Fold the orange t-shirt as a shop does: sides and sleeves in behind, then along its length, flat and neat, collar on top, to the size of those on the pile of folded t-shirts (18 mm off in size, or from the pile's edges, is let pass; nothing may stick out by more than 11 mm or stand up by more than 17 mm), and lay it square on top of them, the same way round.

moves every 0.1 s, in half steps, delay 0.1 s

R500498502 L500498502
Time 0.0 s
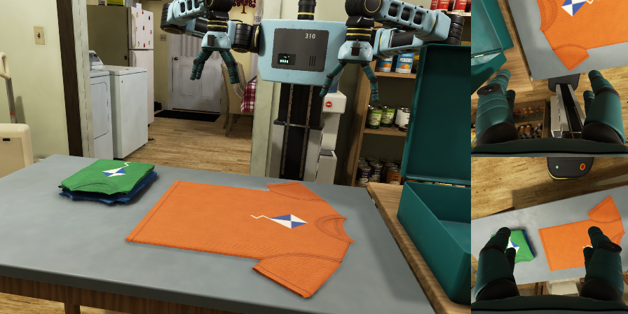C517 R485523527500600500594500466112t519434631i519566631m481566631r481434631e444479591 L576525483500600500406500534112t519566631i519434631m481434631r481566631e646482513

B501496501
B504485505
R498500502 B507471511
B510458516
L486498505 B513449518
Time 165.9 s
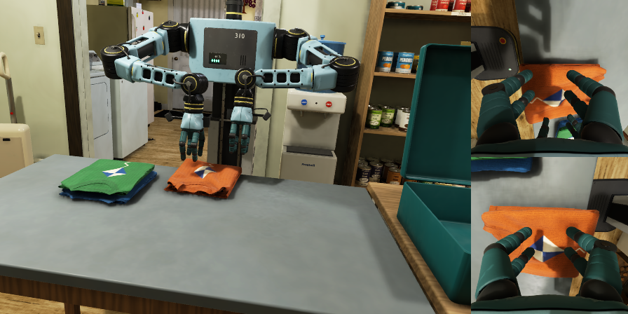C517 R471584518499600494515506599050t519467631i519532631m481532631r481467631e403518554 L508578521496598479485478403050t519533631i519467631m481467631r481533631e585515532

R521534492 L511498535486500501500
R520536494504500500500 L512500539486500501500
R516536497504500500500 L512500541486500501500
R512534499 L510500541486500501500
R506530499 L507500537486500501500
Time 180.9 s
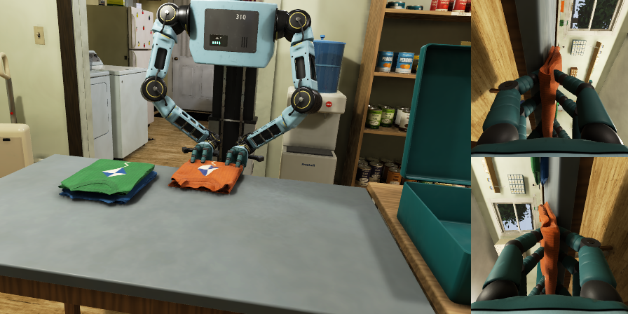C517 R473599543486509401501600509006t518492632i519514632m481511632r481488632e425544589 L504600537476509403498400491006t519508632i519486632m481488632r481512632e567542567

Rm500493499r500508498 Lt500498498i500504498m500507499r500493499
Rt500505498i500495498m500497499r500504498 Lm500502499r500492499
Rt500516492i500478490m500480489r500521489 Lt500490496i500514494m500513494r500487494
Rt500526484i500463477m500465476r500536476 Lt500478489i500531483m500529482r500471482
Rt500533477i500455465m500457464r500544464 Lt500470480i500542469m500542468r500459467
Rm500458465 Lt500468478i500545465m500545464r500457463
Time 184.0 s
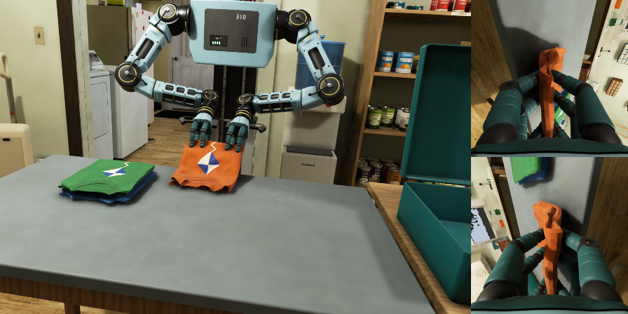C517 R472581537490558420511581558001t518495631i519512632m481509632r481491632e404532582 L503581532480558421489419442002t518506631i519488632m481489632r481508632e585530555

R495456472526500496500 L495456472526500496500
R495454468524500496500 L495454470526500494500i500545464
R495454466524500496500 L495452468524500494500e501468464
R495450462524498496500 L493450463524500496500r500459465
R492450459524498496500 L492450459522500496500
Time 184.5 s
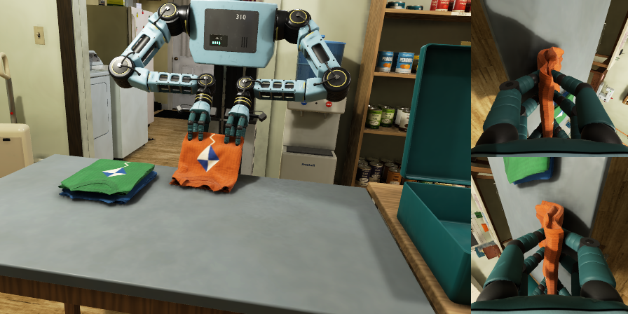C517 R471573532492572431513569571001t518495631i519513632m481509632r481491631e400528578 L502573526482572433487431429002t518505631i519487632m481489633r481507631e586524549

R490450455522498496500 L490450455524498496500
R490448453522500496500 L490450455522498496500t500470479
R492450453520500496500 L490450453522498496500
R491452451520500496500i500455464 L490452453520500496500
R491454451518498496500 L492454453518500498500
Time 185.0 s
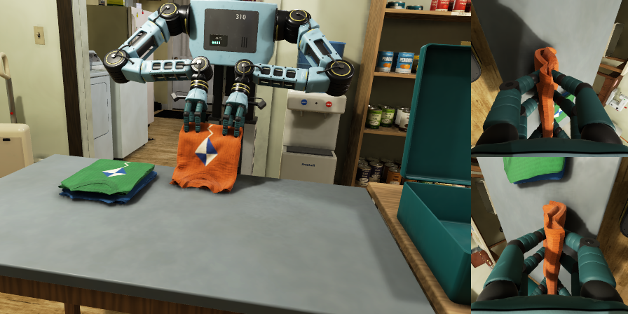C517 R469563522495583444515556582001t518495631i519513632m481509632r481491631e399521571 L500563516486583446485444418002t518505631i519487632m481488633r481507631e584517541

R489454449516498497500 L491454451516500499500
R489454451516498497500 L489456451516498499500
R489456449514500497500 L489456451514498497500
R491458447514500497500 L489458449514498499500
R491460445512498497500 L489458447512498499500
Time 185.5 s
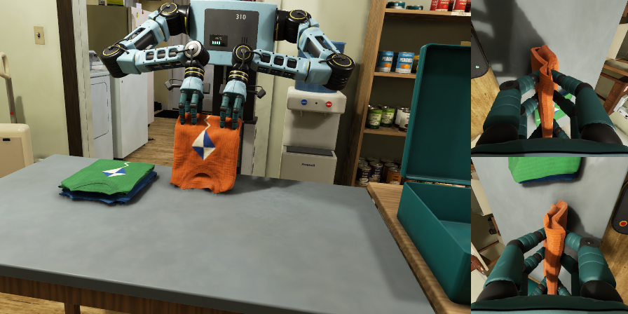C517 R467554512497589454515546588001t518496631i519513632m481509632r481492631e399516565 L498554506487589456485454412002t518505631i519487632m481488633r481507631e580512536

R491460445510498499500 L489460447510498499500
R489458447510498499500 L491458449510500499500
R492456453510498499500 L492456453508500499500
R492454457508498497500m500457464r500541466 L492454459508498499500
R495452462506498497500 L495452462506498499500
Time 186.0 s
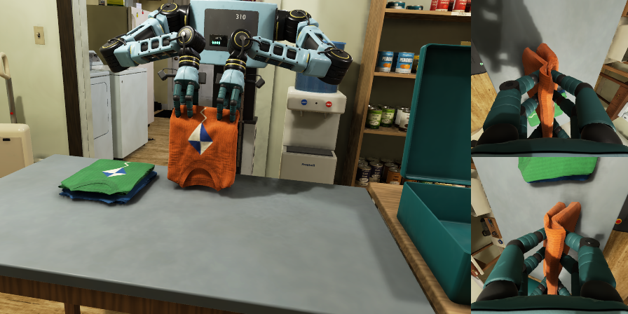C517 R465546501498592461514539591001t518496631i519513632m481509632r481492631e402511559 L496546496488592463485461409002t518505631i519487632m481488633r481507631e576508531

R495450468504500500500 L495452470
R496450474504500500500 L498452474504498500500
R496454480 L498454480
R499460484502500500500 L499458486
R499466488502498500500 L499464488502500498500
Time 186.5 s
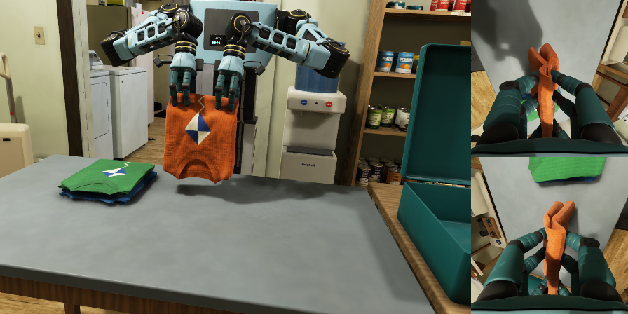C517 R464537494499593464514535592001t518496631i519513632m481509632r481492631e404507555 L495537490489593466486465408002t518505631i519487632m481488633r481507631e572503529

R497472492 L497472492
R500478496 L500478496502500500500
R500484498
L500492502
R500496502 L500496502
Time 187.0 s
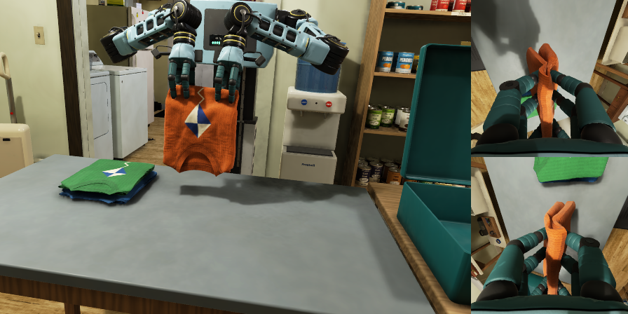C517 R464533493500594465513535593001t518496631i519513632m481509632r481492631e405505554 L495533488490594467486466407001t518505631i519487632m481488633r481507631e571501528

hold
hold
R500500502502500500500
hold
hold
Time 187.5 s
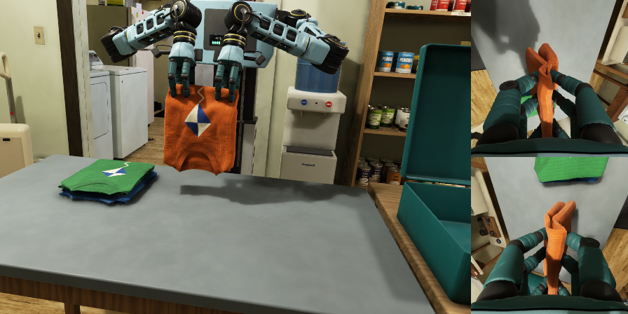C517 R464532493500594465513535593001t518496631i519513632m481509632r481492631e405505554 L495532488489594467486466407001t518505631i519487632m481488633r481507631e571501527

hold
hold
hold
hold
hold
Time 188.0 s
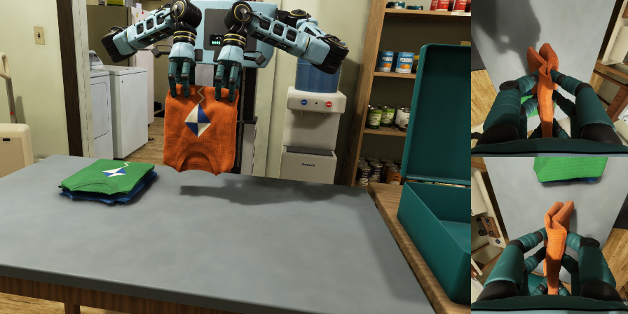C517 R464532492500594466513534593001t518496631i519513632m481509632r481492631e405505554 L495532488489594467486466407001t518505631i519487632m481488633r481507631e571501527

hold
hold
hold
B501498500
B503490500
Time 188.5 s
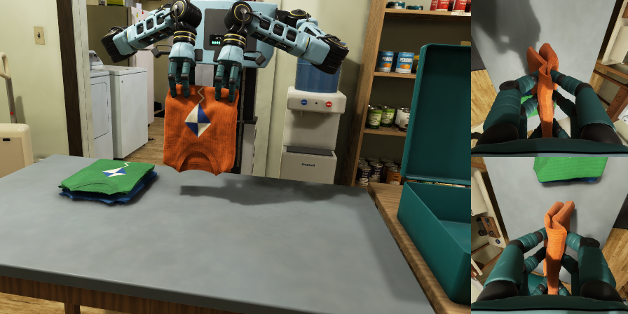C517 R464532492500594466513534593001t518496631i519513632m481509632r481492631e405505554 L495532488489594467486466407001t518505631i519487632m481488633r481507631e571501527

B506479500
B510467500
B513457500
B516448500
B517442500
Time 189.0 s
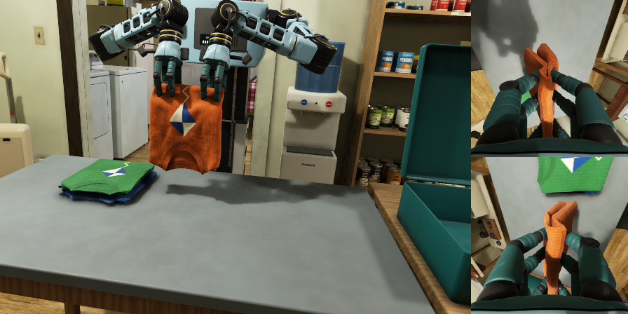C517 R452532491499594466513534593001t518496631i519513632m481509632r481492631e391505552 L482532486489594467486466407001t518505631i519487632m481488633r481507631e557501525

R500498504 B519439500
B519438500
B518440499
B517443499
B515449500
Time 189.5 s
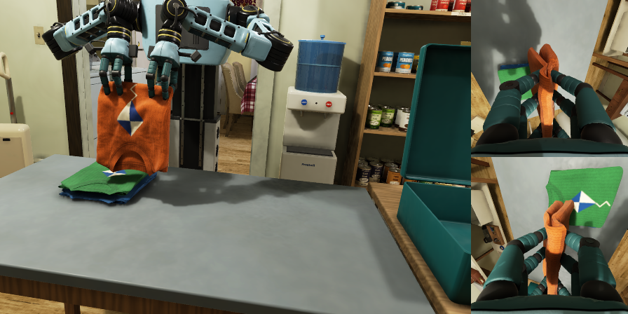C517 R414533485500594466514534593001t518496630i519513632m481509632r481492631e353505546 L445532481489594467486466407001t518505631i519487632m481488633r481507631e519501520

B513457500
B510468500
B507479500
B503491500
hold
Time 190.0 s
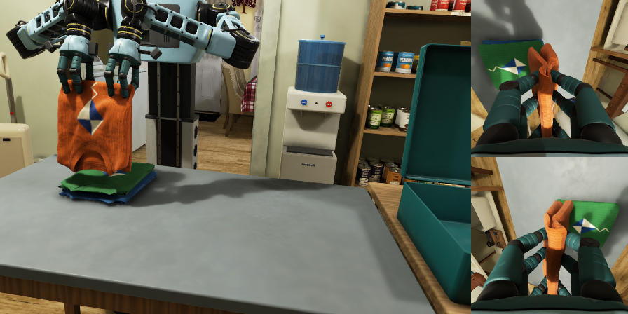C517 R396533483500594466514534593001t518496630i519513632m481509632r481492631e338505544 L426532478490594467485466407001t518505631i519487632m481488633r481507631e504501518

hold
hold
hold
hold
hold
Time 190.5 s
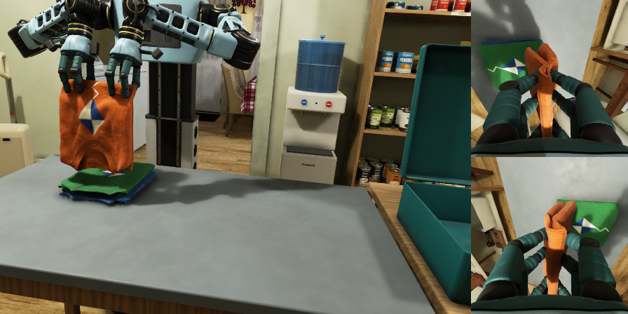C517 R397532483500594466514534593001t518496630i519513632m481509632r481492631e337505544 L427532478489594467486466407001t518505631i519487632m481488633r481507631e503501517

hold
hold
hold
hold
hold
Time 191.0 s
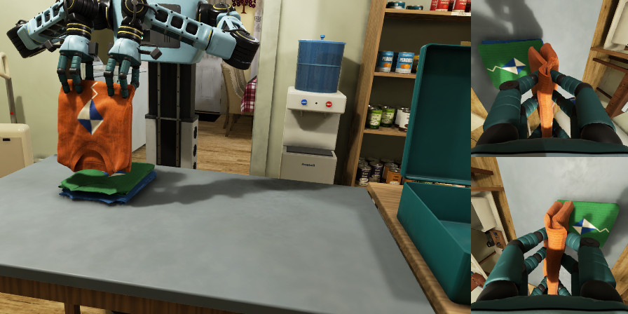C517 R396532483500594466514534593001t518496630i519513632m481509632r481492631e337505544 L427532478489594467486466407001t518505631i519487632m481488633r481507631e503501517

hold
hold
hold
hold
hold
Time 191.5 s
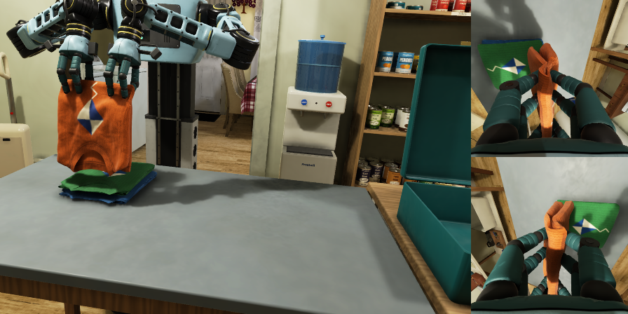C517 R396532483500594466514534593001t518496630i519513632m481509632r481492631e337505544 L427532478489594467486466407001t518505631i519487632m481488633r481507631e503501517

hold
hold
hold
hold
hold
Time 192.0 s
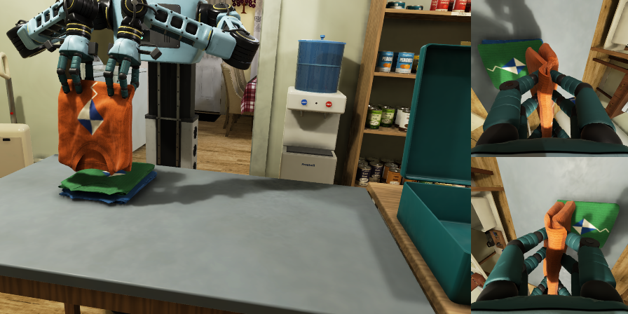C517 R396532483500594466514534593001t518496630i519513632m481509632r481492631e337505544 L427532478489594467486466407001t518505631i519487632m481488633r481507631e503501517

hold
hold
hold
hold
hold
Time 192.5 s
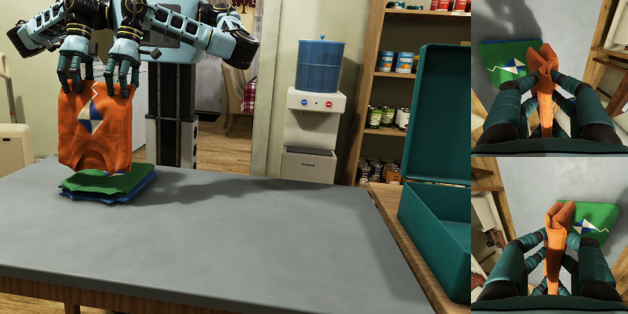C517 R396532483500594466514534593001t518496630i519513632m481509632r481492631e337505544 L427532478489594467486466407001t518505631i519487632m481488633r481507631e503501517

hold
hold
hold
hold
hold
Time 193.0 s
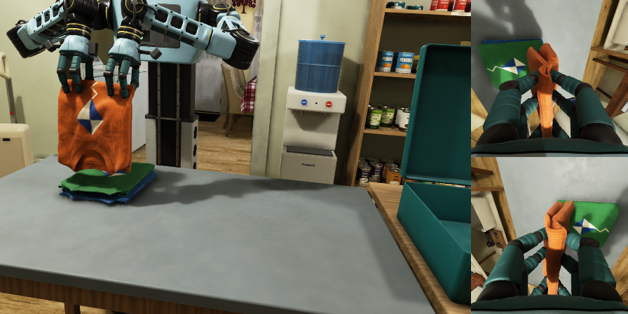C517 R396532483500594466514534593001t518496630i519513632m481509632r481492631e337505544 L427532478489594467486466407001t518505631i519487632m481488633r481507631e503501517

hold
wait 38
R500498500 L500498500
R500498496 L500498496
R499498490502500500500 L499498490502500500500
R499500486 L501500486
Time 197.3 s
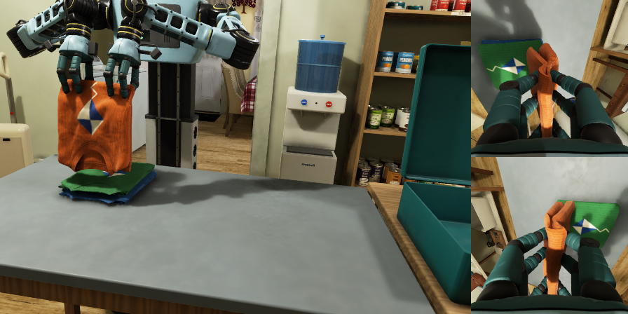C517 R396532482500594466514534593001t518496630i519513632m481509632r481492631e337504543 L427532478489594467486466407001t518505631i519487632m481488633r481507631e503501517

R498500480 L500500480
R498500474502500500500 L500502476502498500500
R499502470504500498500 L499502470504498500500
R499502466 L497502466504498500500
R497504462504500498500 L497504462504498500500
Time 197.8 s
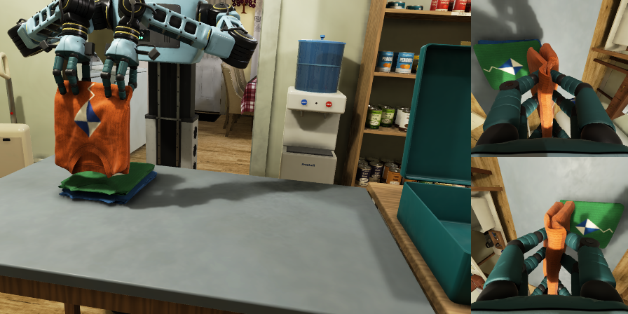C517 R396533477500595468514532594001t518496630i519513632m481509632r481492631e340503542 L427533473490595469486468406001t518505631i519487632m481488633r481507631e501500516

R494504458504500500500 L496504460504498500500
R494506458506500499500 L494506458506500499500
R494506456506500499500 L494506456506500497500
R494508456508500499500 L494508456508500497500
R494510454508500499500 L494510456508500499500
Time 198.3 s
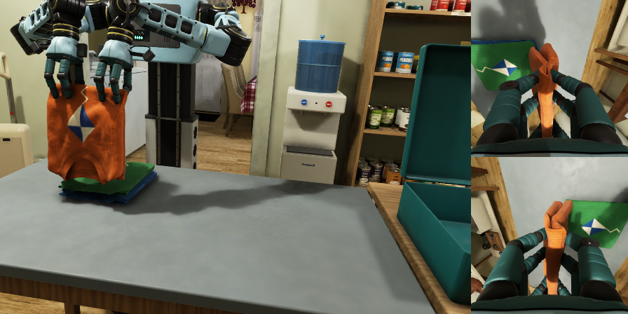C517 R395534469501596471514528595001t518496630i519513632m481509632r481492631e344501539 L426534465491596473486472405001t518505630i519487632m481488633r481507631e496499515

R494512456508500499500 L494512456508500499500
R494514458506500499500 L494514458508500499500
R495516462506500497500 L495514462506500499500
R495518466506500497500 L495518466506500499500
R496522474506500499500 L495522472
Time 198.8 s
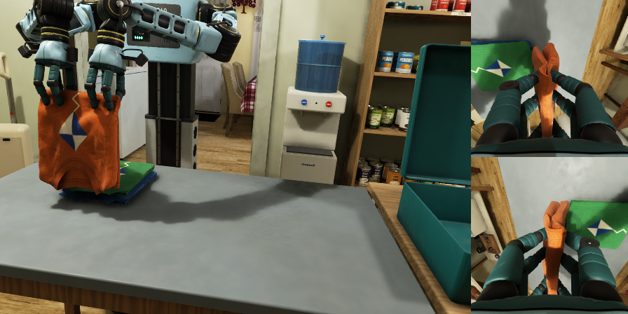C517 R393537459502597478514522597001t518496630i519513632m481510632r481492631e352498535 L424537455492598479486478403001t518505630i519487632m481488633r481507631e487496514

R496526478504500500500 L498526478504498500500
R497526484504500500500 L499526484
R497528486 L499528486504500500500
R499526490502500500500 L499526490
R497522494 L499522494502500500500
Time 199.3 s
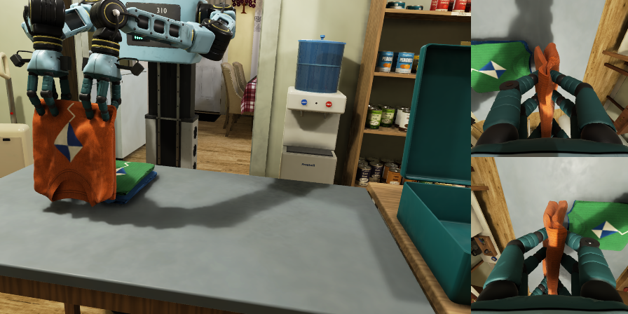C517 R393543455503598481514518597001t518496630i519513632m481510632r481492631e356498533 L423543451492598483486482403001t518505630i519487632m481488633r481507631e482496514

R500518498502500500500 L500518496
R500512500 L500514500
R500508500
hold
hold
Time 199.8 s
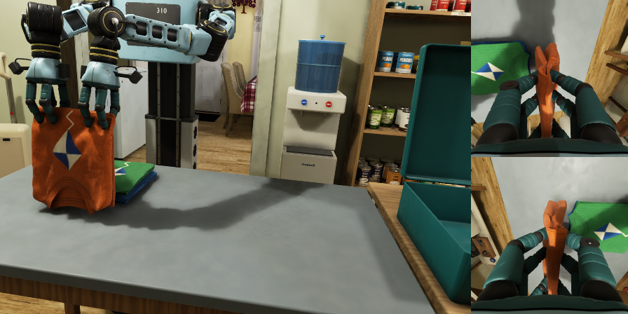C517 R392546454503598482514517597001t518496630i519513632m481510632r481492631e358498533 L423546449492598483486482403001t518505630i519487632m481488633r481507631e481497514

hold
hold
hold
L502498502
R501498506
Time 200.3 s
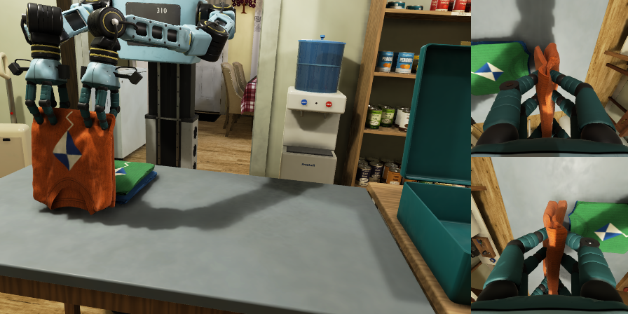C517 R392546454503598482514517597001t518496630i519513632m481510632r481492631e358498533 L423546449492598483486482403001t518505630i519487632m481488633r481507631e481497514

hold
R501498506
L500498504
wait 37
R501498508 L503498508
R501498512 L503498512
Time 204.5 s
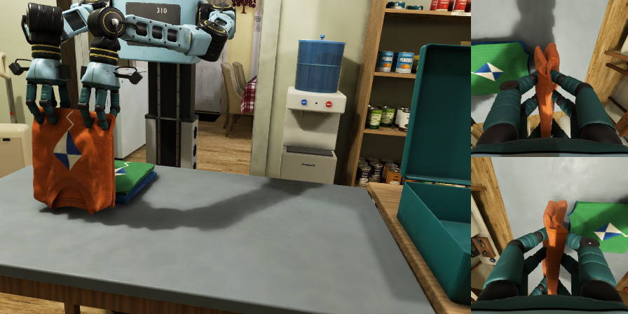C517 R393546454503598482514517597001t518496630i519513632m481510632r481492631e358498533 L423546449492598483486482403001t518505630i519487632m481488633r481507631e481497514

R504498520 L504498520
R504498526 L506498526502500500500
R507498532 L507500532
R507500537 L509500537
R508500543 L508502543
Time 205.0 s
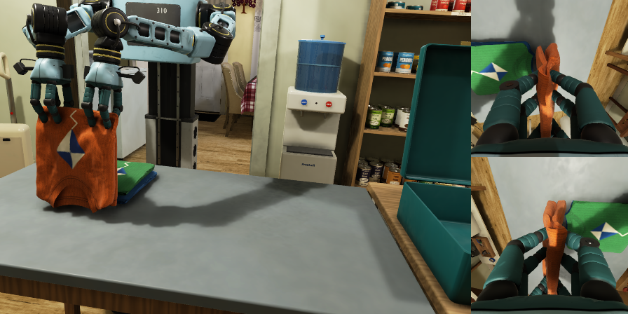C517 R394546458503598482514518597001t518496630i519513632m481510632r481492631e354501535 L424546454492598484486483403001t518505630i519487632m481488633r481507631e485499515

R509502549 L509502549
R509502553500500500500 L509502553500500500500
R509504557498500500500 L511504557498500500500
R509508559496500500500 L509508559496500500500
R509512559494500501500 L509512559494500501500
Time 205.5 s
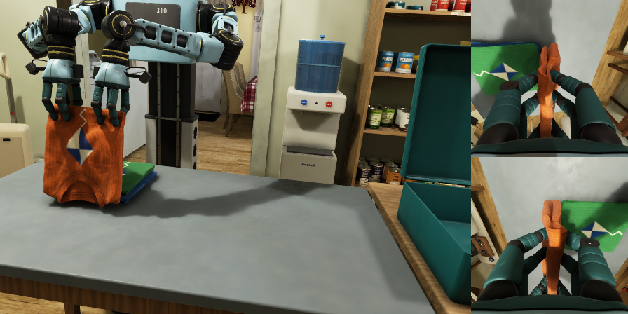C517 R395547467503598481514519597001t518496630i519513632m481510632r481492631e349504538 L426547463492598482486481403001t518505630i519487632m481488633r481507631e492502516

R507514560494500501500 L509514559494500501500
R507518560494500501500 L509518557492500501500
R507520558492500501500 L509520557490500501500
R507522556490500501500 L509522557490500501500
R509524555488500501500 L507522556488500501500
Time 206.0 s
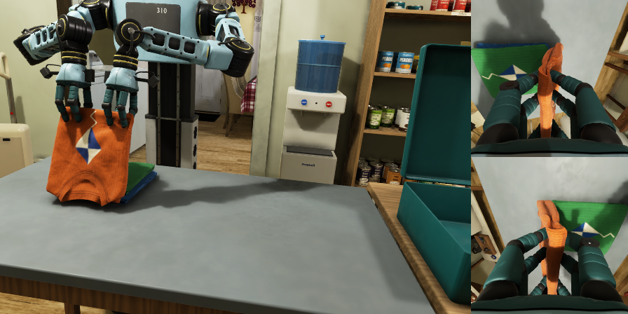C517 R397550478502597475514524596001t518496630i519513632m481510632r481492631e342510544 L428550474492597476486475404001t518505630i519487632m481488633r481507631e500507519

R509526555486500501500 L507526556486500503500
R509528553486500501500 L507530554486500503500
R507532554484500503500 L507532554484500503500
R507532550484500503500 L509534551484500501500
R507536550482500504500 L509534549482500502500
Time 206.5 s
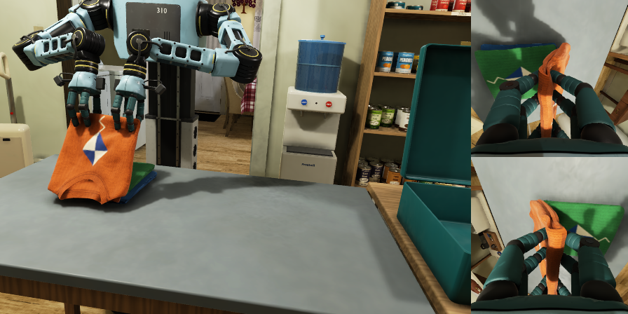C517 R399557489500593464514535593001t518496630i519513632m481509632r481492631e336515551 L429557485490593466487465407001t518505631i519487632m481489633r481507631e508512524

R506536546482500502500 L506534546482500502500
R506536544482498502500 L506534544482500502500
R506534540482498502500 L505534538482500502500
R505530534484500501500 L505532534482500504500
R505526528484500501500 L505526528484500503500
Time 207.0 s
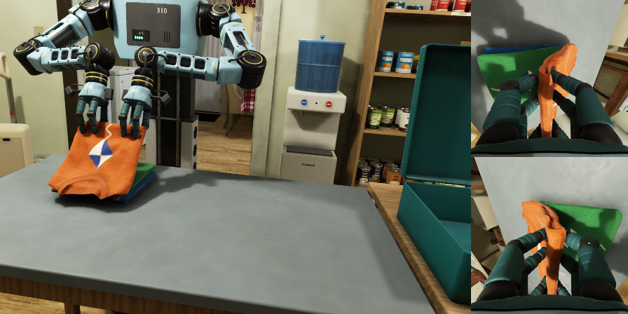C517 R400564497499588453513547588001t518496630i519513632m481509632r481492631e332519557 L430564492489588454487453412001t518505631i519487632m481489632r481508631e512516528

R504522524488500501500 L504522524488500503500
R504516518490500501500 L502516520490500501500
R503514516492500501500 L501514516
L501508510496500500500
hold
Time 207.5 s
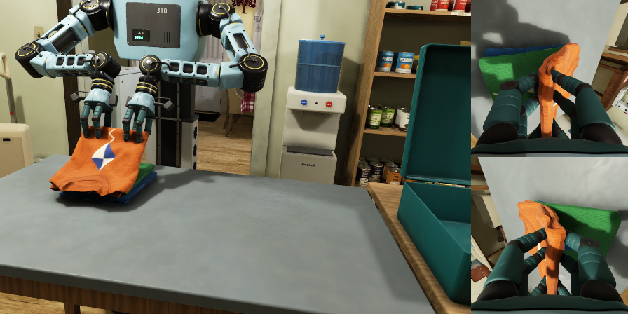C517 R400567500498585447512553584001t518496630i519513632m481509632r481492631e332521560 L431567496488585449488448416001t518505631i519487632m481489632r481508632e514519531

hold
L500500502498500500500
hold
hold
L500498502
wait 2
R500500500
hold
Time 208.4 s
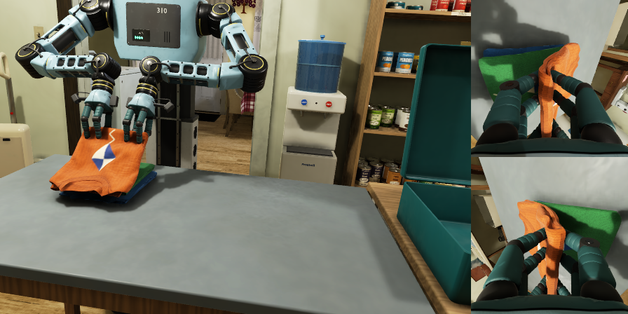C517 R400567500498585447512553584001t518496630i519513632m481509632r481492631e332521560 L431568496488585448488447416001t518505631i519487632m481489632r481508632e514519531

hold
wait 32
R500502504498500500500 L500502504498500500500
R501504508496500500500 L501506508496500500500
R501510512492500503500 L501510512494500501500
R501514514490500503500 L501514516490500501500
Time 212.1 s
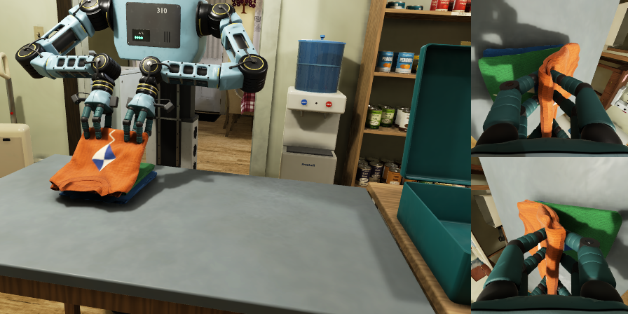C517 R400568500498584447512553584001t518496630i519513632m481509632r481492631e332522561 L431568496488584448488447416001t518505631i519487632m481489632r481508632e514519531

R502520518488500503500 L502520518488500501500
R502524520486500501500 L504524520484500501500
R502528524482500502500 L504528524482500504500
R503532528480500502500 L503532528480500504500
R503534530478500502500 L503534528478500504500
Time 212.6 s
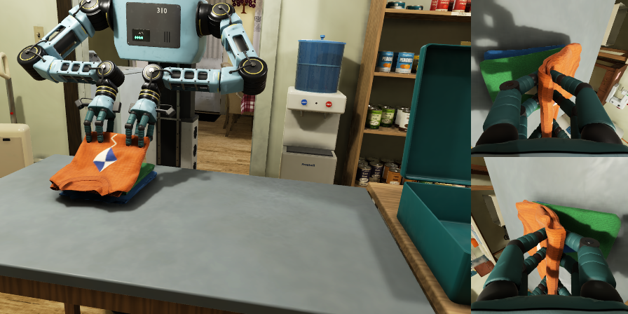C517 R401573504497579439511561578001t518496631i519513632m481509632r481492631e331524565 L432573499487579440489439422001t518505631i519488632m481489632r481508632e515522535

R503536530478500502500 L503534530478500504500
R505534528476500502500 L503534530478500504500
R505534528476500504500 L503534528476502502500
R503534528476500504500 L502534526476500502500
R502532526478500504500 L502532526476500502500
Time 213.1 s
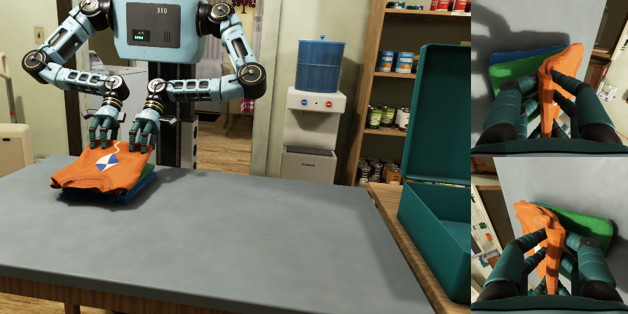C517 R401579508495570429510571569001t518496631i519513632m481509632r481491631e332528569 L432579504485570430490429430001t518505631i519488632m481489632r481508632e515526538

R502532526478500502500 L502532526478500504500r500458464
R502528524478500502500 L502528526478500504500m500544464
R502526524478500502500 L502526522480500504500
R502522522480500502500 L502522520482500502500
R504518518484500501500 L502518518484502501500
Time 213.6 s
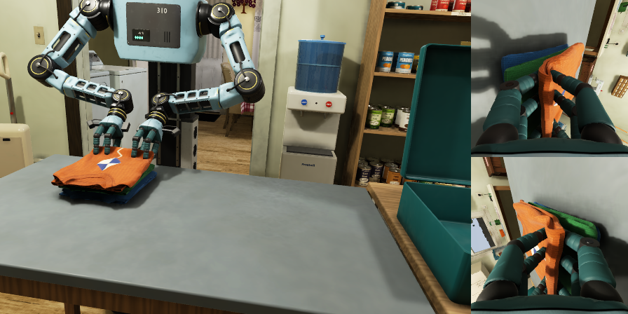C517 R402585513493557418508582557001t518495631i519513632m481509632r481491631e334532574 L432585508484557420492418443001t518505631i519488632m481490632r481508632e513531543

R503514516488500501500 L501512516486502501500
R503510512490500501500 L501510512488500501500
R501510510492500501500 L501508510
hold
L500504504498500502500
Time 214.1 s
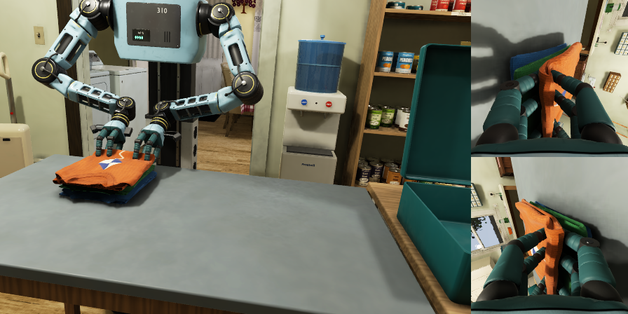C517 R402587515493551414508586550001t518495631i519513632m481509632r481491631e335533575 L433587511483551416492414450001t518505631i519488632m481490632r481508632e512532545

hold
R500502502500500500500
hold
hold
L502500500
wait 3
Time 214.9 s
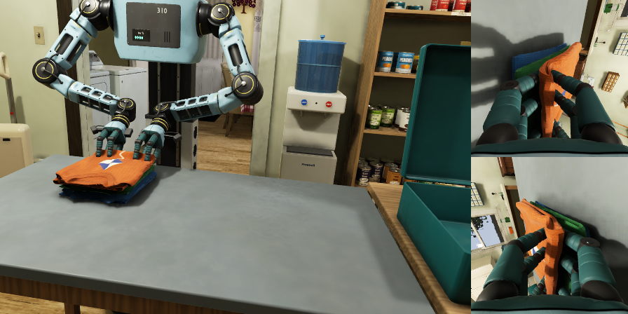C517 R402588515493550414507587549001t518495631i519513632m481509632r481491631e336534576 L433588511482550415493414450001t518505631i519488632m481490632r481508632e512533545

hold
hold
hold
R500502504 L500502504
R501502506 L503502506
R501504508 L503502508
R501504510 L503504510
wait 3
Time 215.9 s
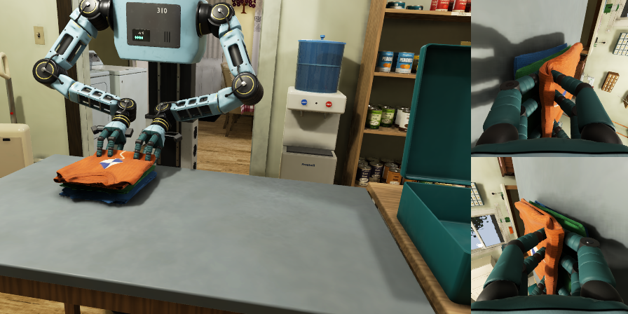C517 R402588516493550414507587549001t518495631i519513632m481509632r481491631e336534576 L433588512482550415493413450001t518505631i519488632m481490632r481508632e512533546

hold
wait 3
Rt500528480i500457466m500459466r500540467 Lt500471480i500543466m500542466r500459466
Rt500515490i500470481m500473481r500526482 Lt500485490i500529481m500528481r500473481
Rt500491499i500498496m500501496r500499497 Lt500508499i500502496m500500496r500501496
Rt500478500i500515499m500518499r500482500 Lt500521500i500485499m500483499r500518499
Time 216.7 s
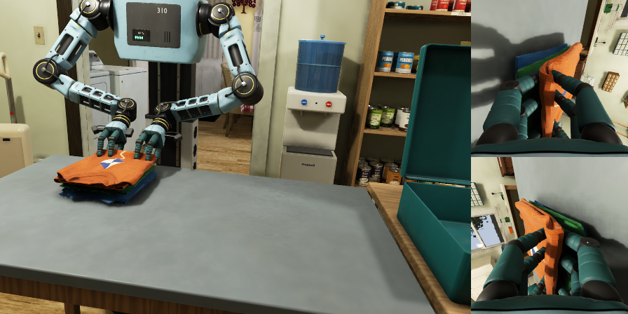C517 R402588516493550414507587549001t518495631i519512632m481509632r481491631e336534576 L433588512483550415493413450002t518506631i519488632m481490632r481509632e512533546

Rt500477501i500519500m500520500r500479501 Lt500522501i500481500m500480500r500521500
Rt500480501i500522501m500521501r500479501 Lt500520500i500477501m500480500r500520500
Rt500494500i500520501m500519501r500491500 Lt500507500i500479501m500482501r500509500
Ri500520501m500518501r500498500 Lt501500500i500480501m500483501r500502500
Rt500503500i500520501m500518501r500502500 Li500479502m500483502
